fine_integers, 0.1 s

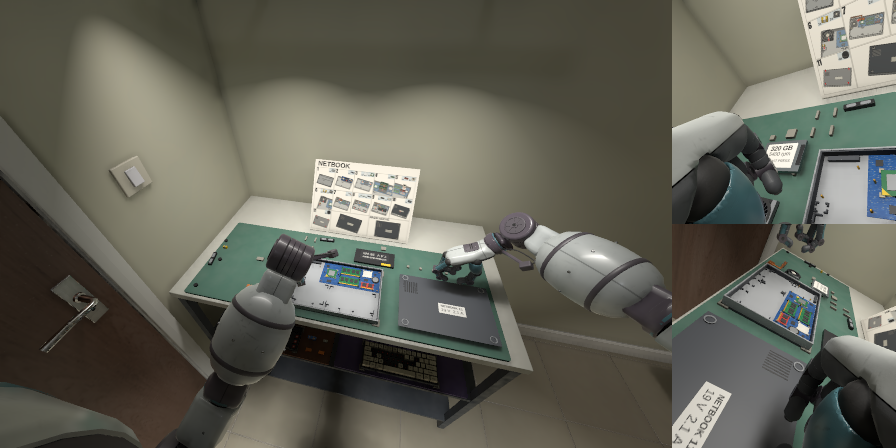R 682 -243 59, -7 2 -100, 4 100 1, 12, tips 24 35 133, 26 81 135, 9 54 93. L 566 243 112, 6 1 -100, -80 -60 -5, 17, tips 24 -33 134, 26 -85 136, 9 -55 92. Base. Head 13 41. Camera 130 19 722, 74 17 -65, 22 -98 0
68210,-24259,5896,-616,-30656,-247,1219,2383,3505,13318,2622,8134,13510,873,5395,9327,56617,24343,11228,-27738,13966,-803,1700,2432,-3262,13362,2553,-8535,13564,888,-5469,9234,0,0,0,2237,7140

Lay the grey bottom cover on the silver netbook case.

69291,-29721,5695,-5421,-30297,-458,1211,2375,3499,13318,2573,8130,13445,874,5397,9340,55511,18319,10227,-28143,13549,-866,1452,2432,-3262,13262,2553,-8135,13564,888,-5468,9243,-2,-8,-1,2226,7143
